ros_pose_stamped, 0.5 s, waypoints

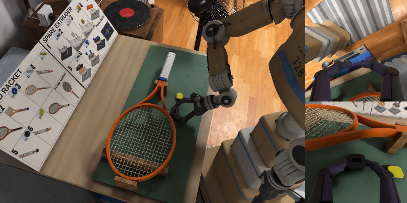R 451 -189 26, 78 -26 -57, -31 -95 0, 37, tips 0 -26 146, 0 27 146. L 330 248 179, 0 0 -100, 82 57 0, 18, tips 0 18 130, 0 -17 130. Base. Camera 696 386 975, -14 -56 -82, -97 23 0
right_pose: {position: {x: 0.4507, y: -0.1889, z: 0.0265}, orientation: {x: 0.876, y: -0.140, z: 0.456, w: 0.074}}
right_gripper: {position: 0.0366}
right_thumb: {thumb_x: 0.0000, thumb_y: -0.0262, thumb_z: 0.1457}
right_index: {index_x: 0.0000, index_y: 0.0270, index_z: 0.1460}
left_pose: {position: {x: 0.3300, y: 0.2483, z: 0.1791}, orientation: {x: -0.463, y: -0.886, z: 0.000, w: 0.002}}
left_gripper: {position: 0.0179}
left_thumb: {thumb_x: 0.0000, thumb_y: 0.0175, thumb_z: 0.1299}
left_index: {index_x: 0.0000, index_y: -0.0170, index_z: 0.1304}
base: {forward: 0.0000, left: 0.0000, turn_left: 0.000}

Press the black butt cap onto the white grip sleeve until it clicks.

right_pose: {position: {x: 0.4412, y: -0.2072, z: 0.0666}, orientation: {x: 0.876, y: -0.143, z: 0.455, w: 0.073}}
right_gripper: {position: 0.0206}
right_thumb: {thumb_x: 0.0000, thumb_y: -0.0079, thumb_z: 0.1398}
right_index: {index_x: 0.0000, index_y: -0.0008, index_z: 0.1364}
left_pose: {position: {x: 0.3992, y: 0.2079, z: 0.1306}, orientation: {x: -0.472, y: -0.875, z: 0.054, w: -0.089}}
left_gripper: {position: 0.0180}
left_thumb: {thumb_x: 0.0000, thumb_y: 0.0173, thumb_z: 0.1300}
left_index: {index_x: 0.0000, index_y: -0.0177, index_z: 0.1307}
base: {forward: -0.0001, left: 0.0000, turn_left: 0.000}
